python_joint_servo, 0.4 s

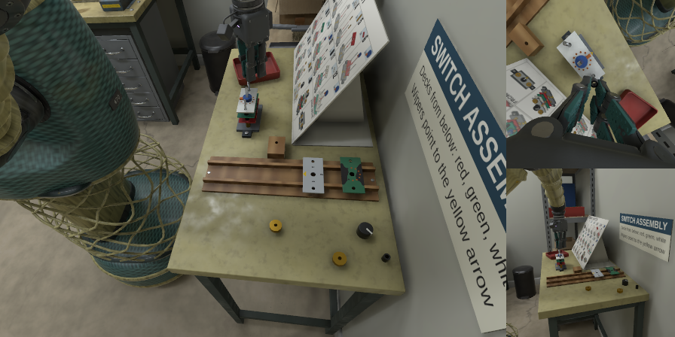R joints 131 22 65 117 -58 -69 46, 567 51 119, 0 -1 -100, -55 83 0, 11. Torso joints 427. Camera 642 -550 521, -11 59 -80, 99 7 -8
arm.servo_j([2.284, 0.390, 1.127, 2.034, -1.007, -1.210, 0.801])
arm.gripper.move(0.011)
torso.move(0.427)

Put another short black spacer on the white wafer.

arm.servo_j([2.278, 0.387, 1.115, 2.040, -1.018, -1.195, 0.805])
arm.gripper.move(0.008)
